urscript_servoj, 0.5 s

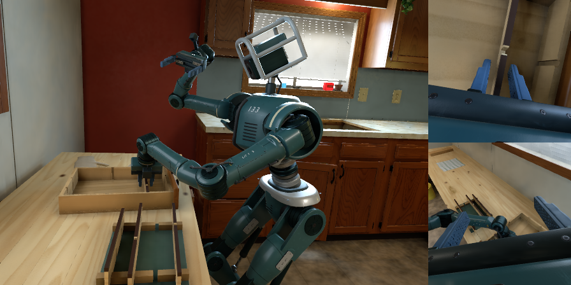R joints 94 45 -30 130 -96 85 29, 366 -99 1259, 70 63 -33, 71 -66 24, 110. L joints 62 7 -66 80 -107 77 -31, 469 -108 823, -4 -49 -87, -100 7 0, 31. Torso joints 313. Base. Camera 612 1033 1250, -33 -92 -22, -94 32 6
servoj([1.6411, 0.7879, -0.5235, 2.2692, -1.6786, 1.4867, 0.5066]) # right
rq_move(0) # right
servoj([1.0789, 0.1216, -1.1496, 1.3876, -1.8650, 1.3487, -0.5479]) # left
rq_move(184) # left
set_torso([0.313])
set_base([0.000, 0.000, 0.0000])

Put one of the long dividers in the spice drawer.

servoj([1.1077, 0.1225, -1.1347, 1.4061, -1.8466, 1.3787, -0.5259]) # left
rq_move(171) # left
